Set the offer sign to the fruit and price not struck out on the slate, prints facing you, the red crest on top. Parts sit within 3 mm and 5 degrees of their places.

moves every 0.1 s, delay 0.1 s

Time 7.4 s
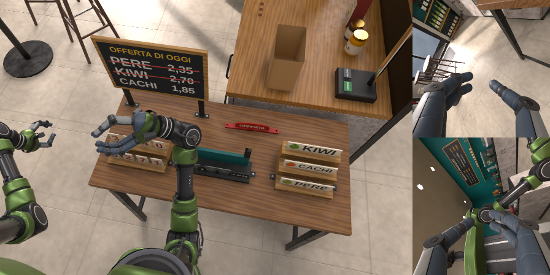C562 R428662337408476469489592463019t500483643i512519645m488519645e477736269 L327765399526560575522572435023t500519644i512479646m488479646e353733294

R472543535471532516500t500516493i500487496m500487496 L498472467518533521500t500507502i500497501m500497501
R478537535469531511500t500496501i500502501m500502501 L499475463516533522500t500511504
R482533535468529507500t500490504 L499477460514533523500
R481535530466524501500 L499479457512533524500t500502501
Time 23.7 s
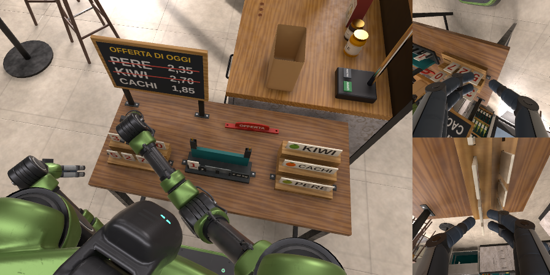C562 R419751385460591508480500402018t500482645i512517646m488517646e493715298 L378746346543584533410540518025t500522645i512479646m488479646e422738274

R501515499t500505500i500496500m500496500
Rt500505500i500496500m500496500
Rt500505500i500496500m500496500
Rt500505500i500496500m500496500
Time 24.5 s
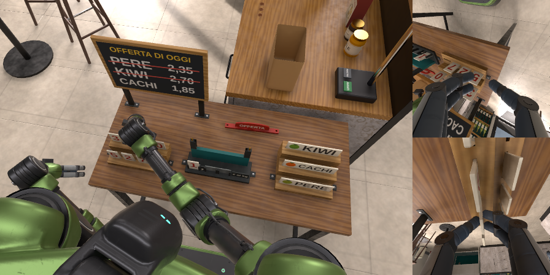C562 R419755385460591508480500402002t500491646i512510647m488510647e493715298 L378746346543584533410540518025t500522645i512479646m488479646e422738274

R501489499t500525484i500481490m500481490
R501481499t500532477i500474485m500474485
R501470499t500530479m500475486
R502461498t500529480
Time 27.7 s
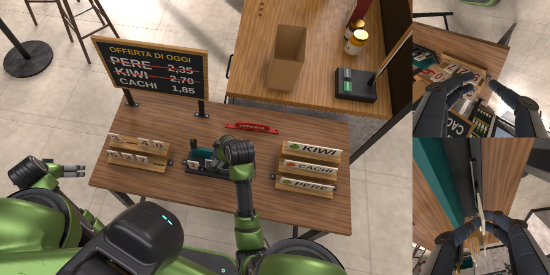C562 R502753358458591496485489402000t500494644i512509646m488509646e531737265 L378746346543584533410540518025t500522645i512479646m488479646e422738274

hold
R500501499
R500503500501500501500
R500504500
R500504500
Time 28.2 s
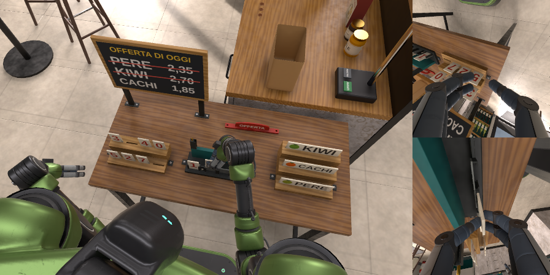C562 R501754358458591496485489402000t500494644i512509646m488509646e532737265 L378746346543584533410540518025t500522645i512479646m488479646e422738274

R500504499
R500507499
R500515499
R501523499
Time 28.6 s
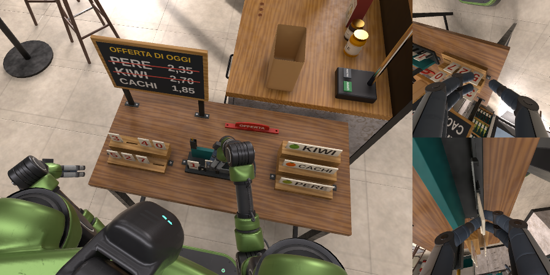C562 R501756358457590497485489402000t500494644i512509646m488509646e532737264 L378746346543584533410540518025t500522645i512479646m488479646e422738274

R501526499
R501523498500501500500
R500515498
R500507499
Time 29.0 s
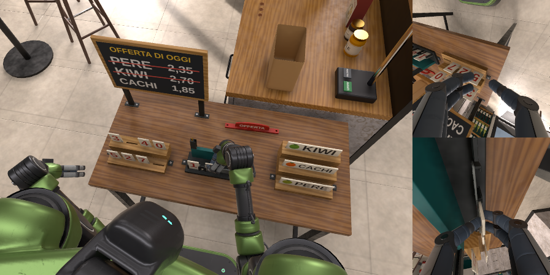C562 R501764358457590497485489402000t500494644i512509646m488509646e532738261 L378746346543584533410540518025t500522645i512479646m488479646e422738274

hold
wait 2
Rt500521488i500479489m500479489
R501500499t500507497i500492497m500493497
Rt500499500i500501500m500501500
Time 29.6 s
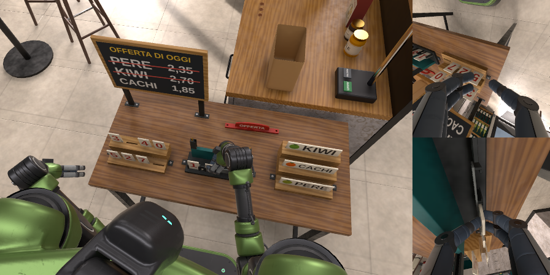C562 R501765358458590497485489402000t500494644i512509646m488510646e532738261 L378746346543584533410540518025t500522645i512479646m488479646e422738274

R501499499t500498500i500502500m500502500
R500495499t500498500i500503500m500503500
R500490499t500497500i500504500m500504500
R500479499t500487500i500510500m500510500
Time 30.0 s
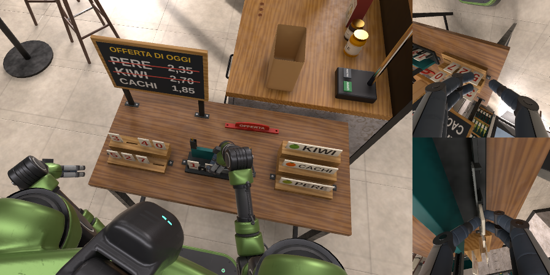C562 R501764358458590497485489402005t500491644i512512646m488513646e532738261 L378746346543584533410540518025t500522645i512479646m488479646e422738274

R500469499t500488501i500508500m500508500
R496457499
R489451500
R471458503501500500500
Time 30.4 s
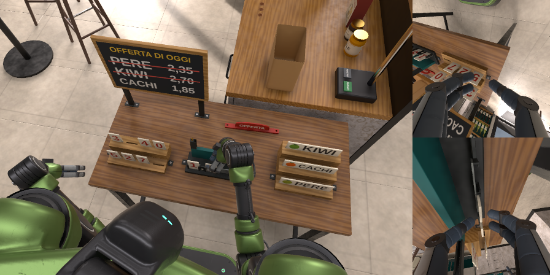C562 R501754359458590497485490402024t500479645i512520646m488521646e531737265 L378746346543584533410540518025t500522645i512479646m488479646e422738274

R452470506502500499500
R437484507503500499500
R429492508503501499500
R426496508503501500500
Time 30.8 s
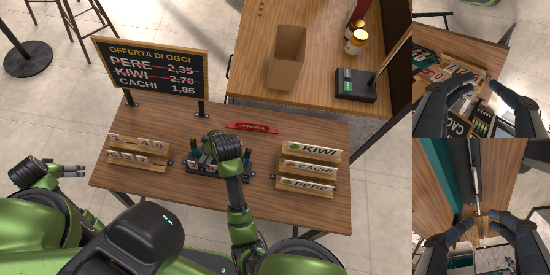C562 R486745361459591499484492402025t500479645i512521646m488521646e526735273 L378746347543584533410540518025t500522645i512479646m488479646e422738274

R426497509504501500500
R426498508504501500500
R426498508504501500500
R426498508503501500500
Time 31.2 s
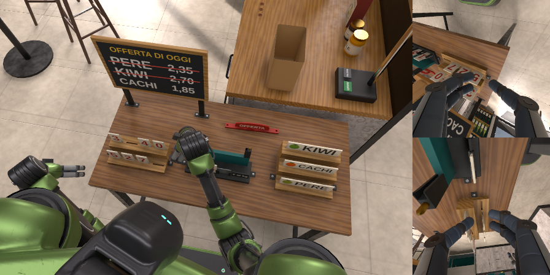C562 R462744364459591503483495402025t500478645i512521646m488521646e517732279 L378746346543584533410540518025t500522645i512479646m488479646e422738274

R426497508504501500500
R426498508504501500500
R426498508504501500500
R427498508504501500500
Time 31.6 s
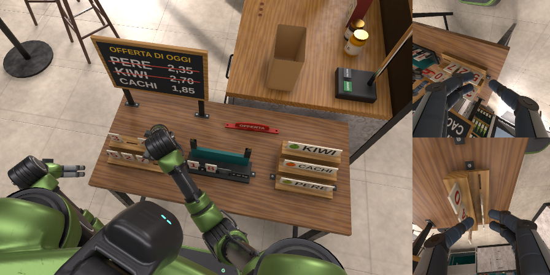C562 R437744368460591507482499402025t500478645i512521646m488521646e504727285 L378746347543584533410540518025t500522645i512479646m488479646e422738274

R427497509
R427498509504501500500
R430501508
R444515505503501500500
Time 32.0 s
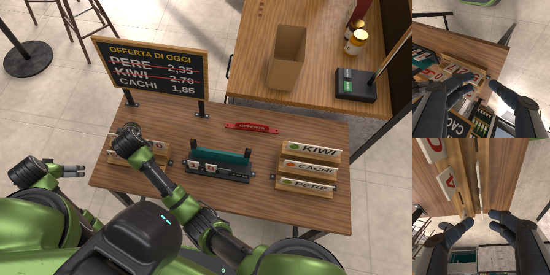C562 R414744371461591510481503402025t500478645i512521646m488521646e490717291 L378746346543584533410540518025t500522645i512479646m488479646e422738274

R462528503
R481536501
R493533500
R500523499
